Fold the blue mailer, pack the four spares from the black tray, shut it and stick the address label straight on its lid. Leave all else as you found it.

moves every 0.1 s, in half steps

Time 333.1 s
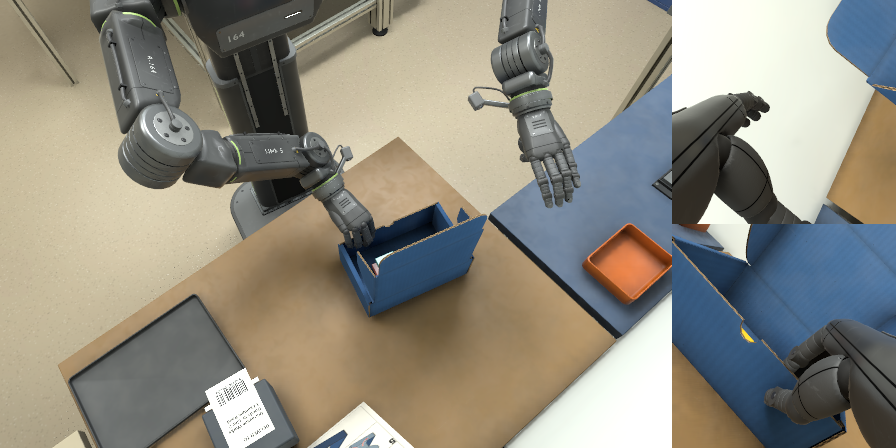C562 R496720361521594473559466427000t514533604i518544605m504542604r490538602l477540591e423638360 L566675360522588458498544590081t513531588i517390590m503389590r489389587l474395570e570646474

L418496441502506500500
L401494428502508500500
L395492424500508500500
L395492424500508500500
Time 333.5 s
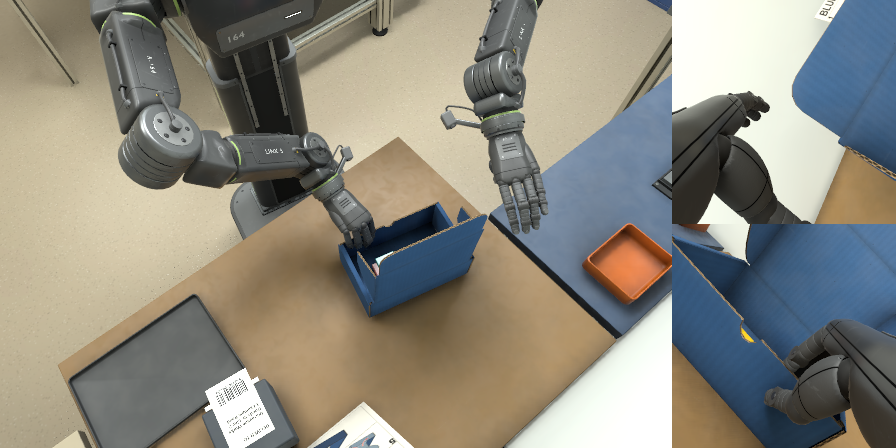C562 R496720361521594474559466427000t514533604i518544605m504542604r490538602l477540591e423638360 L551674348520588458502543590081t513531588i517390590m503389590r489389587l474395570e567649461

L399494426500508500500
L405496428e458512408
L421502431500506500500e459508418
L441506438e461506430
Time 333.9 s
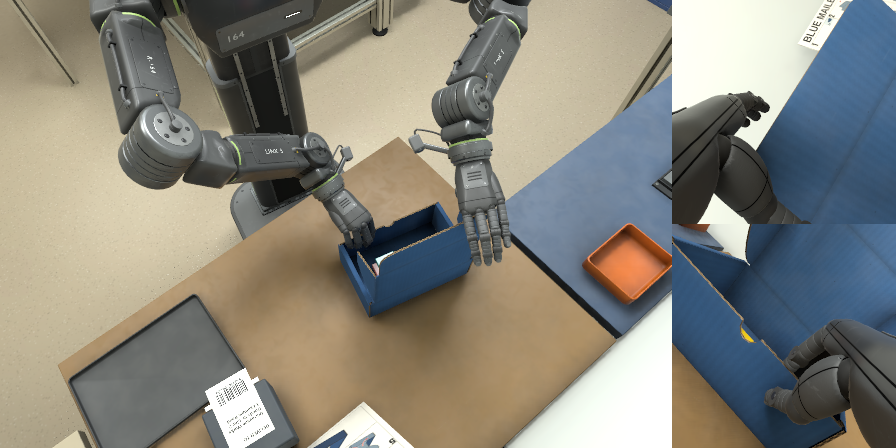C562 R496720361522594474559466427000t514533604i518544605m504542604r490538602l477540591e423638360 L536674336519589458505542591081t513531588i517390590m503389590r489389587l474395570e560652446

L462512444e464508441
L478514449e468508453
L486512461e475506465
Rt499524488i498481490 L493508476
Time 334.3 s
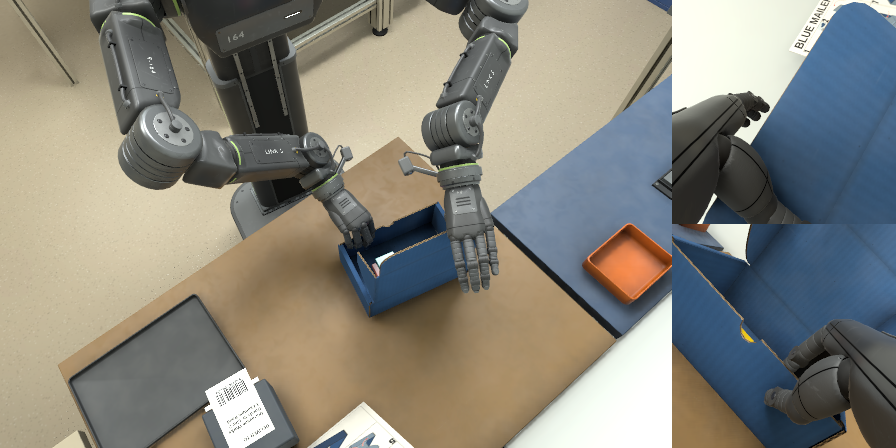C562 R496720361522594474559466427000t514533604i518544605m504542604r490538602l477540591e423638360 L532677328518589458506542591081t513531588i517390590m503389590r489389587l474395570e555653438

hold
hold
hold
L494504508486500495500
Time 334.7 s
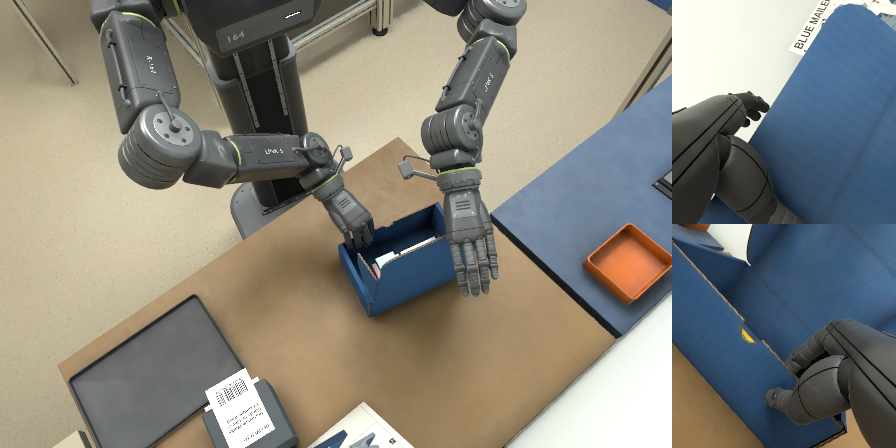C562 R496720361522594474559466427000t513533604i517544605m504542604r490538602l477540591e423638360 L532677327518588457506543590081t513531588i517390590m503389590r489389587l474395570e554653437

L493506514476500489500
L491506518467500485500
L491502518467500485500
L491500516469500487500
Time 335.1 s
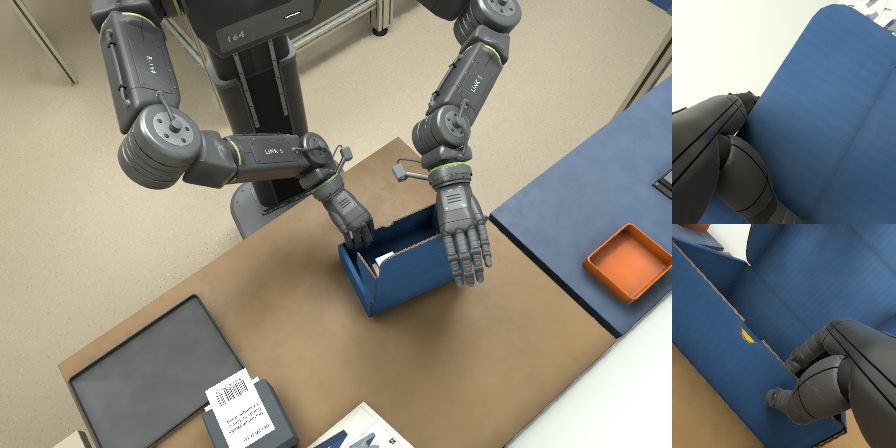C562 R496720361522594474559466427000t513533604i517544605m504542604r490538602l477540591e423638360 L532678329524579443509556582081t513531588i517390590m503389590r489389587l474395570e554660441

L491498516474500489500
L491496516474500489500
L491496520476500489500
L487500527473500487500
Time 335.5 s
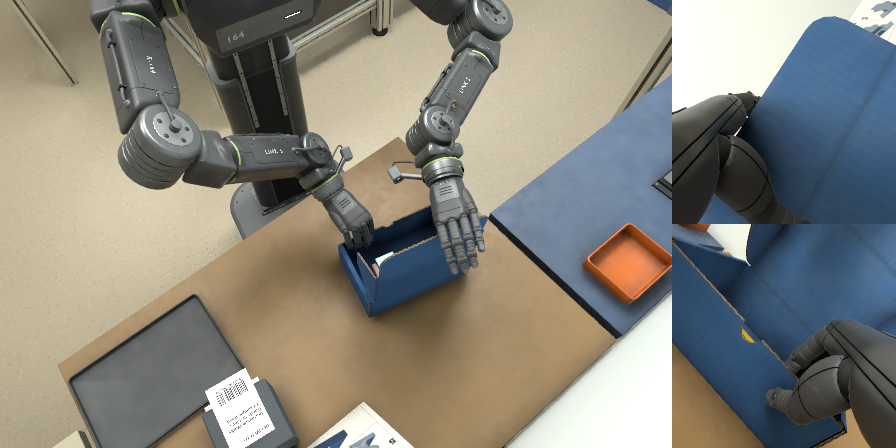C562 R496720361522594474559466427000t513533604i517544605m504542604r490538602l477540591e423638360 L530677331529568433513567573081t513531588i517390590m503389590r489389587l474395570e553667446

L483504537473500487500
L482512541476500489500e488548541
L482516541482500493500
L485512531488500494500
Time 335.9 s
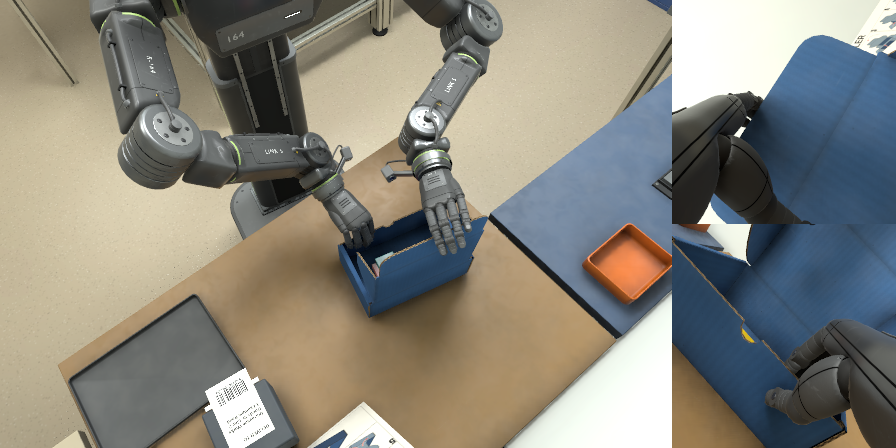C562 R496720361522594474559466427000t513533604i517544605m504542604r490538602l477540591e423638360 L528678337532557425517575564081t513531588i517390590m503389590r489389587l474395570e552674452

hold
Rt499523488
L498500502500500500500
L498500502
hold
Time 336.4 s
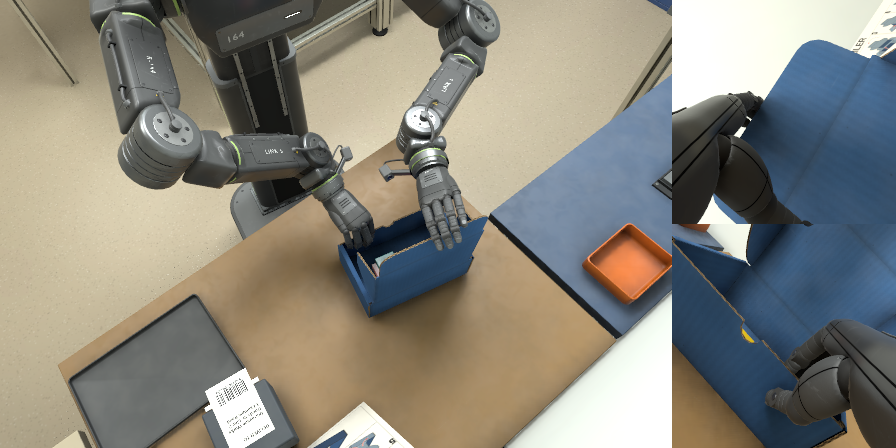C562 R496720361522594474559466427000t513533603i517544605m504542604r490538602l477540591e423638360 L528679338533556424517576563081t513531588i517390590m503389590r489389587l474395570e551676454

L502490492504500502500
L509476474512498506500
L518468453524498511500
L524472441535498515500
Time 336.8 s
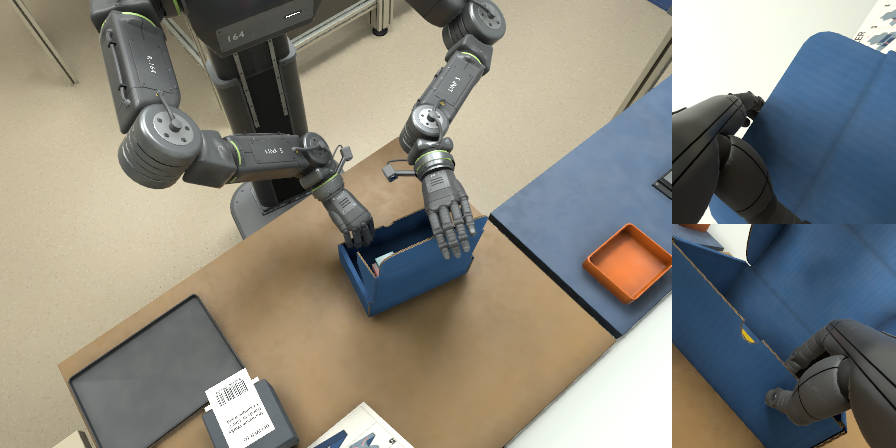C562 R496720361522594473559466427000t513533603i517544605m504542604r490538602l477540591e423638360 L530676334531563429514571569081t513531588i517390590m503389590r489389587l474395570e552672450

L526484439541500516500
L522496447541500518500
L516504461537500517500
Rt498523489i499480490 L509512478529500513500
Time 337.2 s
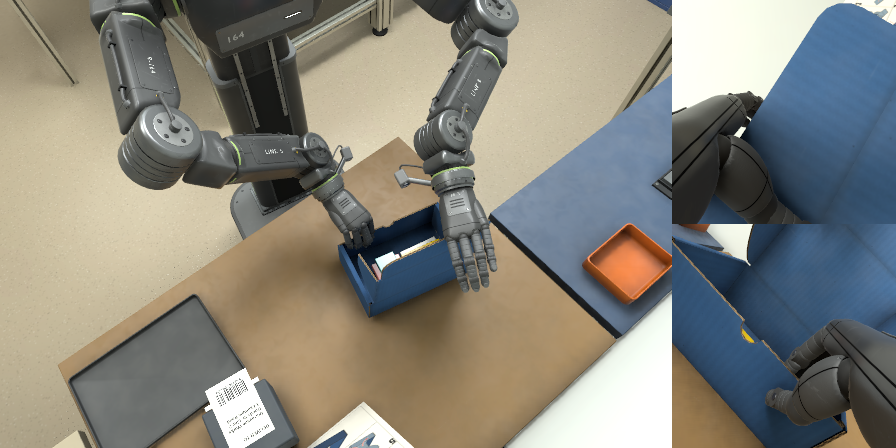C562 R496720361522594473559466427000t513533603i517544605m504542604r490538602l477540591e423638360 L533677325525580445508555583081t513531588i517390590m503389590r489389587l474395570e553660440

L504514490520500509500
L502516496t500500501
L500512500
Lt499500501
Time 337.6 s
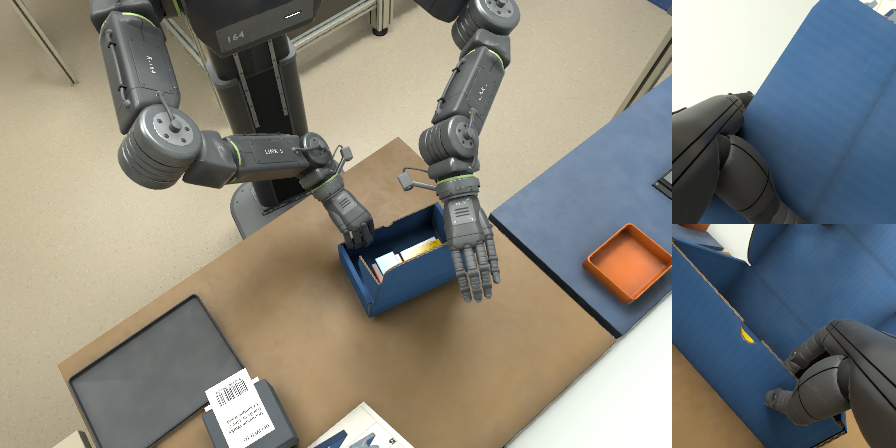C562 R496720361522594474559466427000t513533604i517544605m504541604r490538602l477540591e423638360 L534679324522584450506550587081t513531589i517390590m503389590r489389587l474395570e553657437

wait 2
Lt499500500
Lt499500500
hold
L494498508498500498500
L493496514496500498500t499500499e504502508
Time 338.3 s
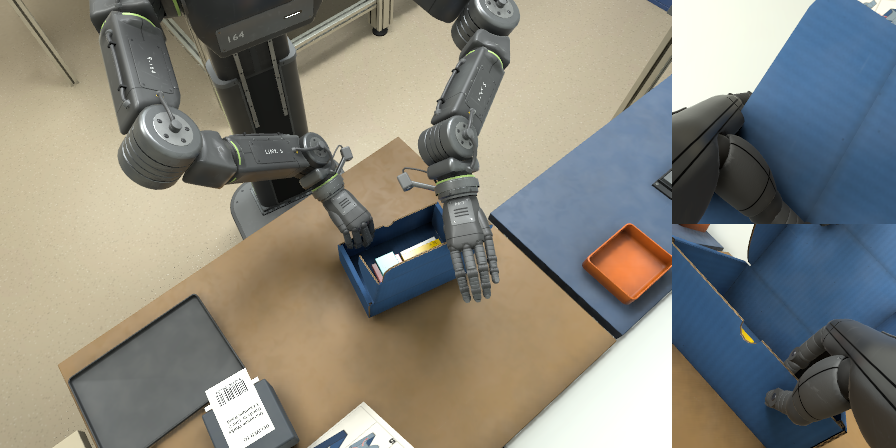C562 R496720361522594474559466427000t513533604i517544605m504541604r490538602l477540591e423638360 L533680325522584450507550586081t512531589i517390590m503389590r489389587l474395570e553658437

L493500514e504502508
L494504510t501500499
L496508506
L498510504
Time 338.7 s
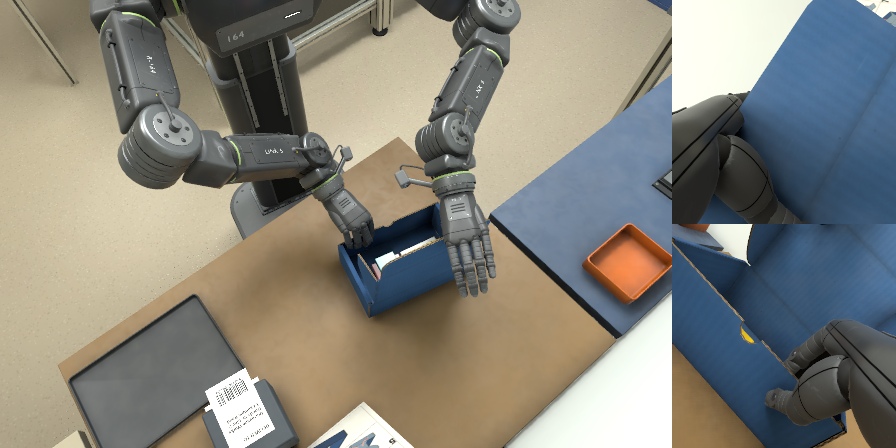C562 R496720361522594474559466427000t513533604i517544605m504541604r490538602l477540591e423638360 L533680326522583449507551586081t512531588i517390590m503389590r489389587l474395570e553658439

hold
hold
Ri498480489r501497499 L500508500
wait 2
L498508502496500496500
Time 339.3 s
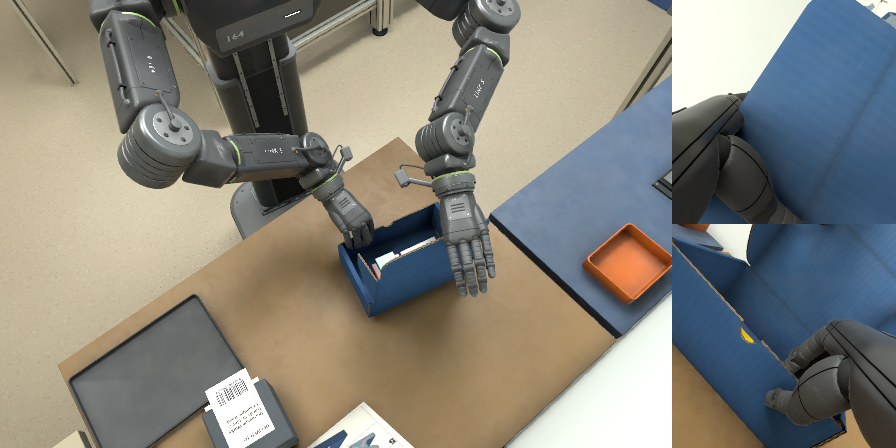C562 R496720361522594473559466427000t513532604i518544605m504541604r490538602l477540591e423638360 L532680327522583449507551586081t512531588i517390590m503389590r489389587l474395570e553658439

L496508506490500494500
L494506512484500491500
L493504516476500489500
L491504520469500485500
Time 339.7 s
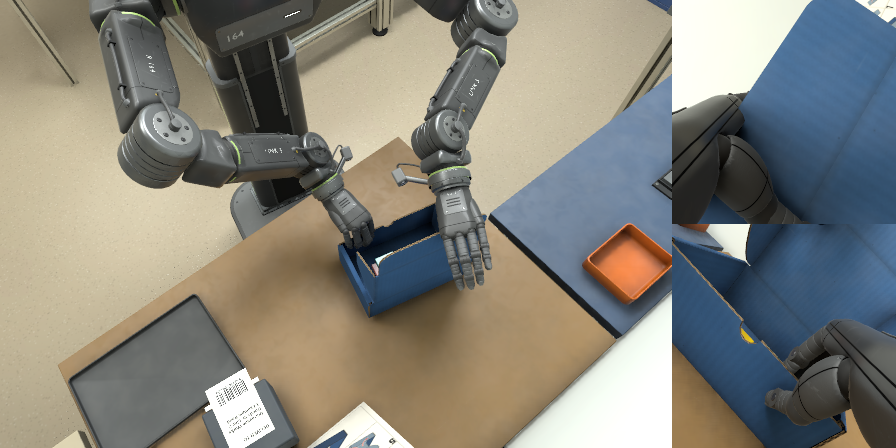C562 R496720361522594473559466427000t513532604i518544605m504541604r490538602l477540591e423638360 L532679328525578442508558581081t512531588i517390590m503389590r489389587l474395570e554661441

L489504522465500483500
L489504526461500482500
L487506529459500480500
L487510533463498481500
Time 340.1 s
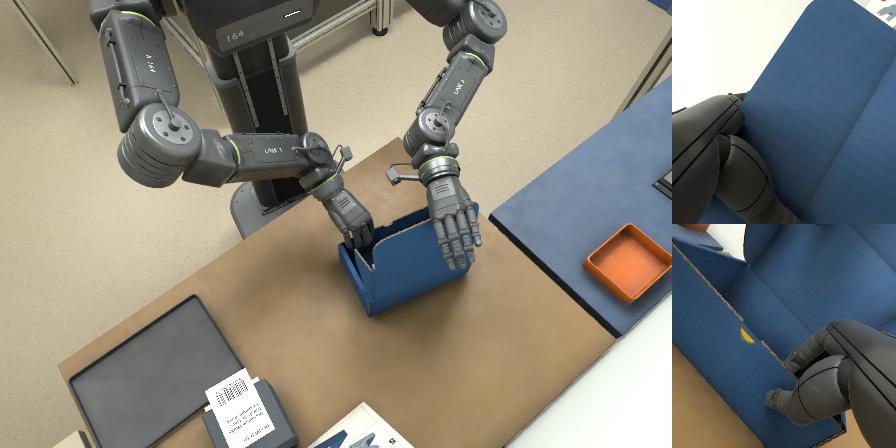C562 R496720361522594473559466427000t513532604i518544605m504541604r490538602l477540591e423638360 L530677332530563428514571569081t512531588i517390590m503389590r489389587l474395570e552670447

L485516533471498485500e476560541
L491518524482498489500e483542529
Rt498523489i498479488m500495497r500498499 L496516510488500492500e487526517
Le490518506
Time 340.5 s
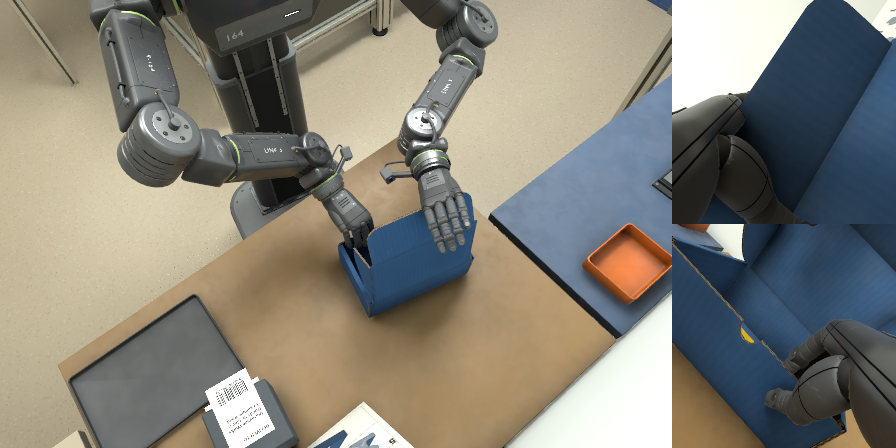C562 R496720361522594473559466427000t513532604i518544605m504541604r490538602l477540591e423638360 L528678336533555423517577562081t512531588i517390590m503389590r489389587l474395570e550676452

L502512496
hold
hold
hold
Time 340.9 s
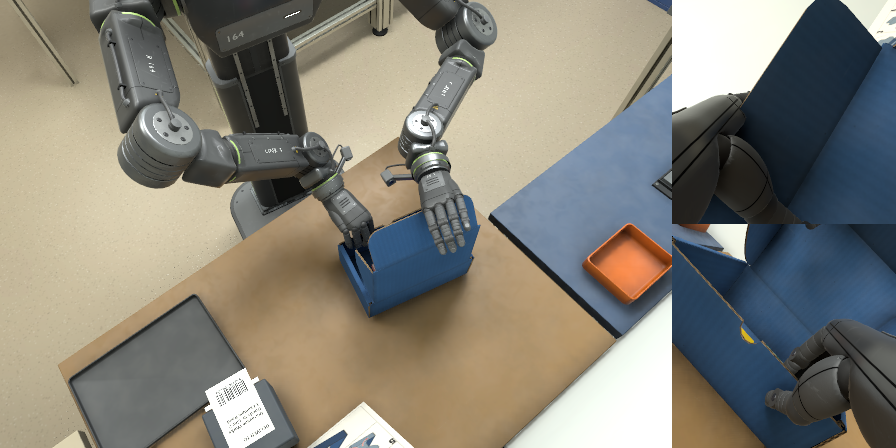C562 R496720361522594473559466427000t513532604i517543605m504541604r490538602l477540591e423638360 L528678336533554423518577561081t512531588i517390590m503389590r489389587l474395570e550677453

L498506502
L494514512500500498500
L489522526502500500500
L485532535504500500500
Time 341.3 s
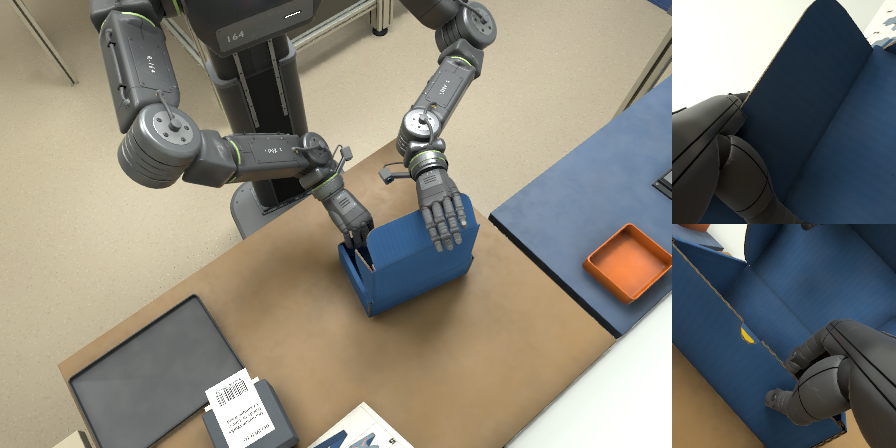C562 R496720361522594473559466427000t513532604i517543605m504541604r490538602l477540591e423638360 L527680339533555423517577562081t512531588i517390590m503389590r489389587l474395570e550678454

L483538535504498502500
L487544531504498502500
L487546527
L491548520502500500500
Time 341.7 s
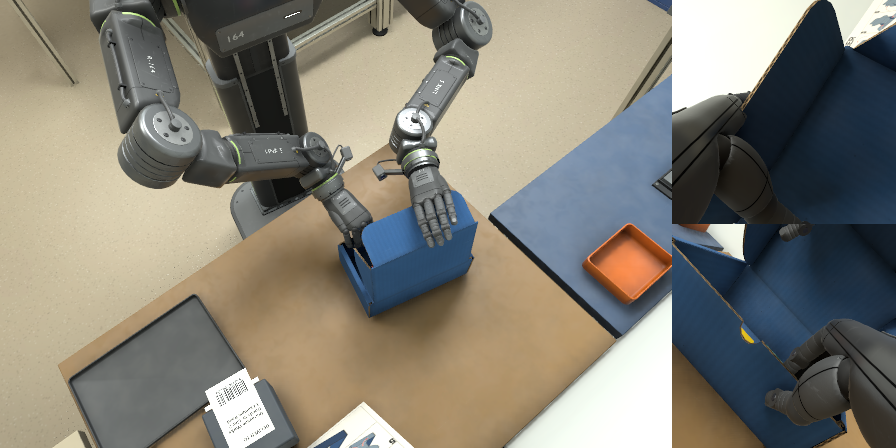C562 R496720361522594473559466427000t513532604i517543605m504541604r490538602l477540591e423638360 L525687344533557425516575564081t512531588i517390590m503389590r489389587l474395570e549681458

L494548512
L500544502496500496500e480522509
L504538494488500494500
L506530488480500491500
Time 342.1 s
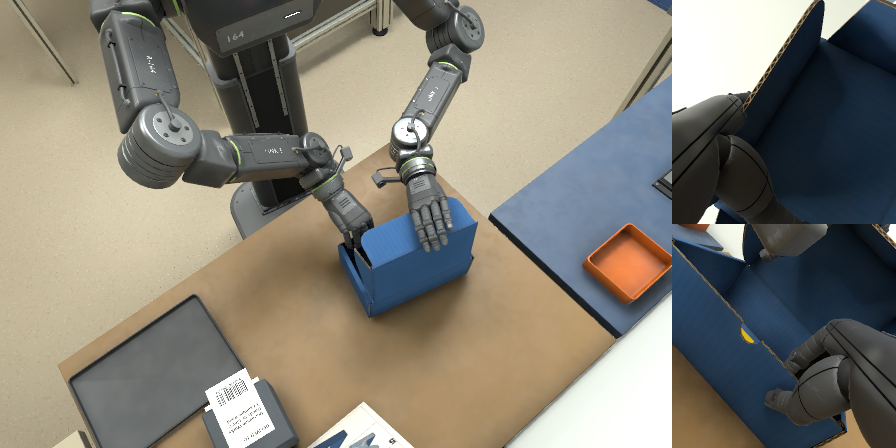C562 R496720361522594473559466427000t513532604i517543605m504541604r490538602l477540591e423638360 L525693344534554423517577562081t512531588i517390590m503389590r489389587l474395570e546684461

L505522484473500487500
L507514484469500485500
L505510486473500487500
L504498492492500496500
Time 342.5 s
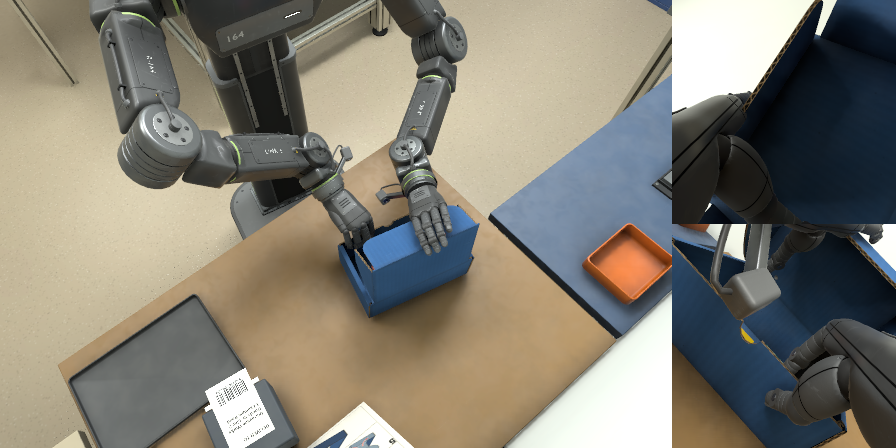C562 R496720361522594473559466427000t513532604i517543605m504541604r490538602l477540591e423638360 L526695341537540416523584550081t512531588i517390590m503389590r489389587l474395570e539691461

L500486498514500505500
L498476502531500513500
L496474506539500516500
L492474512541500518500
